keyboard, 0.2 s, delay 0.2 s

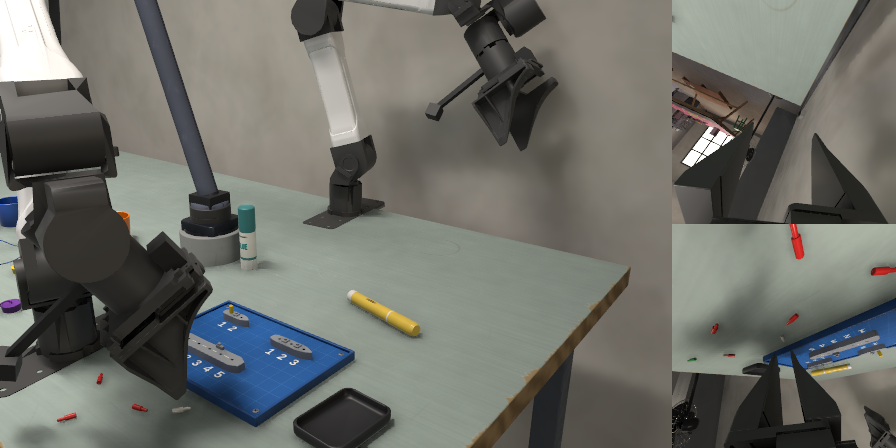R -155 327 497, 57 80 19, -34 2 94, 18. L 277 192 965, 37 73 -58, 63 26 73, 75. Camera 361, 0 32 95, 100 0 0

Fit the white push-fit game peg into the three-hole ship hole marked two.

R> a1 f8
